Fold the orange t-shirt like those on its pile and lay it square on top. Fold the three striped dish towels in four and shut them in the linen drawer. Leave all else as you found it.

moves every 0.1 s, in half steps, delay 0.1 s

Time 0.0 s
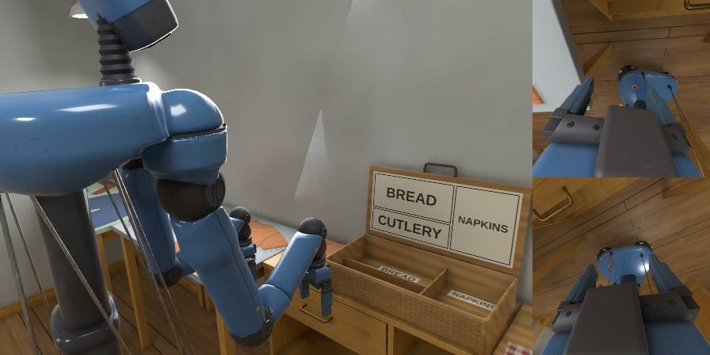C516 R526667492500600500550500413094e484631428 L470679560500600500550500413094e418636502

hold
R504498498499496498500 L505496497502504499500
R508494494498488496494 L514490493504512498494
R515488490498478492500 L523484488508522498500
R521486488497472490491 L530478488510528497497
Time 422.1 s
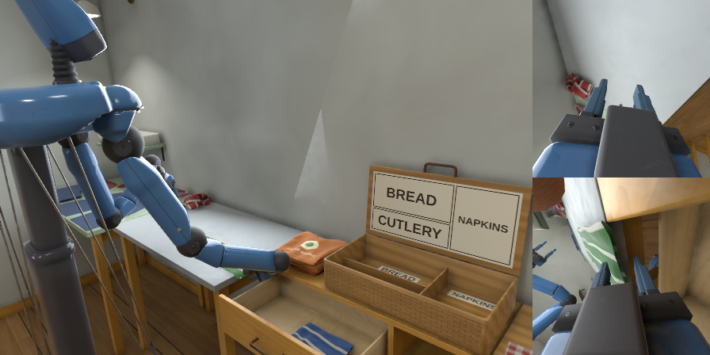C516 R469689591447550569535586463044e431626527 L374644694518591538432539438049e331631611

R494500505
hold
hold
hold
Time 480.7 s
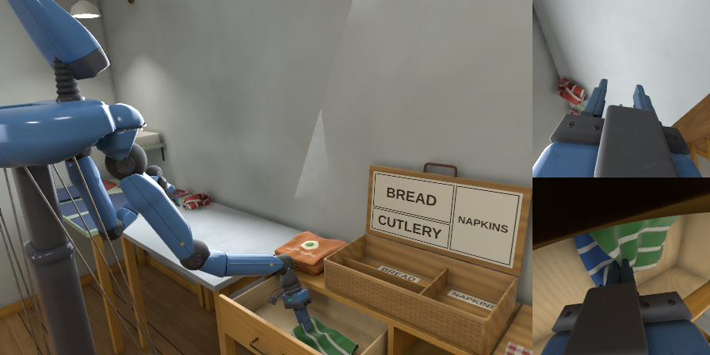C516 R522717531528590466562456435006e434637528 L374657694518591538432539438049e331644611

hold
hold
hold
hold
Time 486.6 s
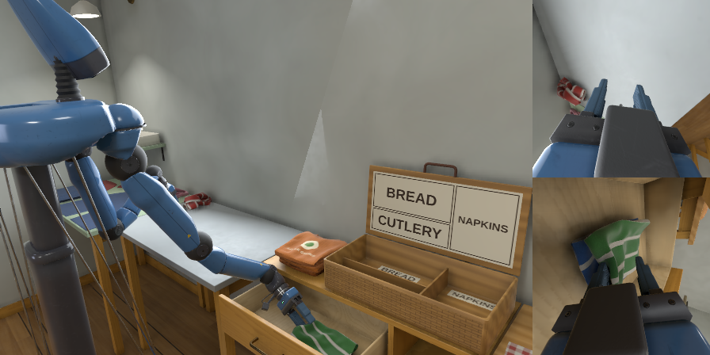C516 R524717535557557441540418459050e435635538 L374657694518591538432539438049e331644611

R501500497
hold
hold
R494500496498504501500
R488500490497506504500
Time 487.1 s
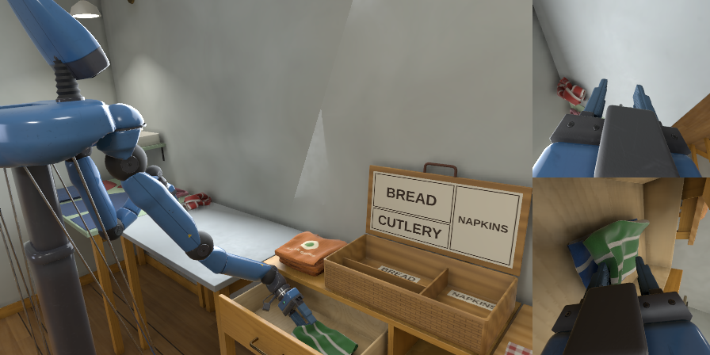C516 R524717534557557441540418459050e436634538 L374657694518591538432539438049e331644611

R486500485496508504500
R481500480496510504500
R480498478494512505500
R480498478495512507500
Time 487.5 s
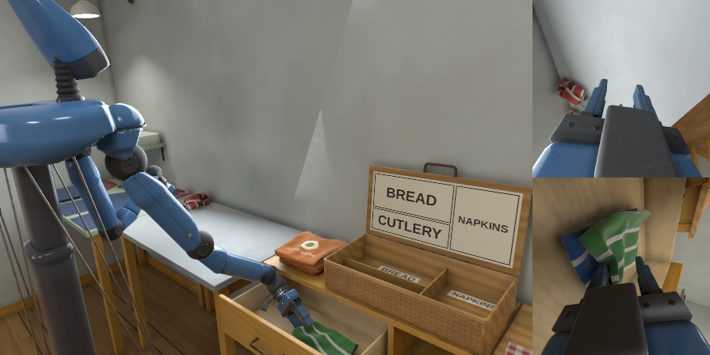C516 R521717531552557436540418459050e436634538 L374657694518591538432539438049e331644611

R482498478495512507500
R480498478494512505500
R480496478496512504500
R479496481496510504500
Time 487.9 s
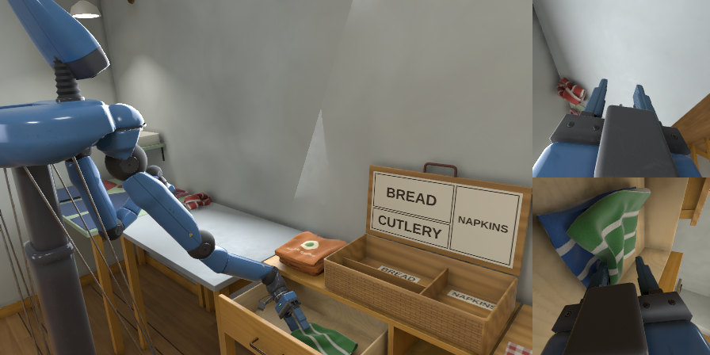C516 R517717527543556429540418459050e437633538 L374657694518591538432539438049e331644611

R483496484496508504500
R490496489497506504500
R495498494
hold
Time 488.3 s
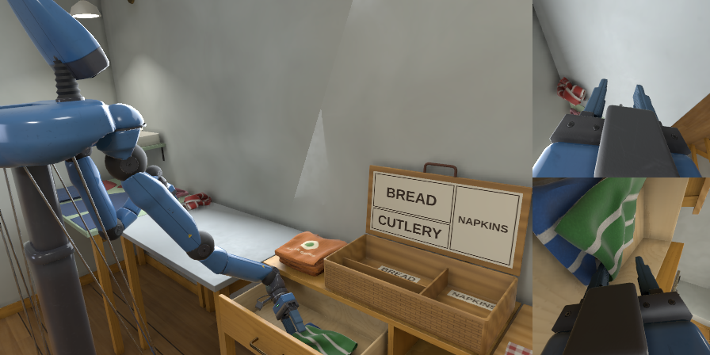C516 R514716523537555425540418459050e437634537 L374657694518591538432539438049e331644611

hold
hold
R499502503500500500490
R497506504500500500480
R496506504
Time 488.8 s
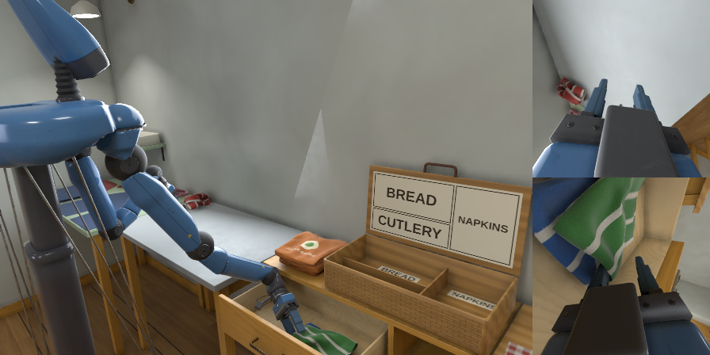C516 R513716523536555425540418459050e437634537 L374657694518591538432539438049e331644611

R497504504500500500478
R497504504
R497504504500500500492
R496504502
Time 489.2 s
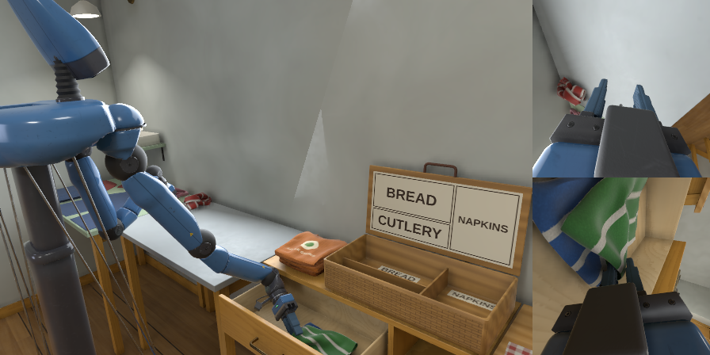C516 R513718524536555425540418459020e438633538 L374657694518591538432539438049e331644611

R496504502500500500494
R497506504500500500494
R499504503
R498502501
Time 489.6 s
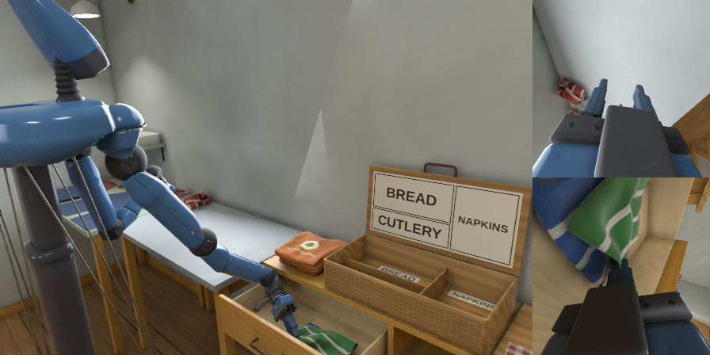C516 R512719524536555425540418459004e440632540 L374657694518591538432539438049e331644611

hold
hold
R500500500
hold
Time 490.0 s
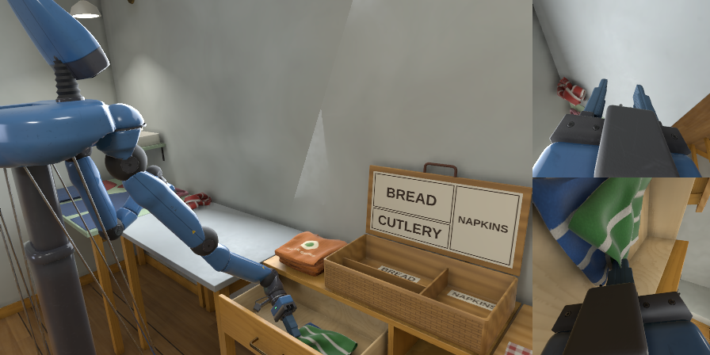C516 R512719525536555425540418459004e440631540 L374657694518591538432539438049e331644611

hold
R500492504
R502486508501500502500
R501480511503502505500
